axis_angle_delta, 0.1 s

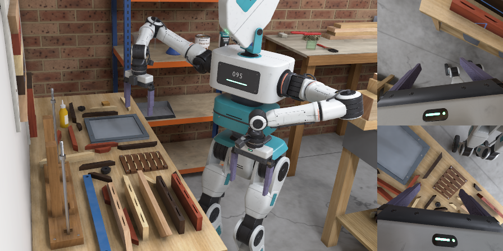R 352 -366 238, 0 0 -100, 0 100 0, 128. L 401 250 138, 0 0 -100, 0 -100 0, 128. Base. Camera 1574 850 957, -72 -55 -42, -63 78 6

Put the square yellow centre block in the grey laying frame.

right position: 0.0 0.0 0.0; rotation: -0.30 0.95 -0.06 0.1
left position: 0.0 0.0 0.0
base: 5.3 -0.1 -3.4
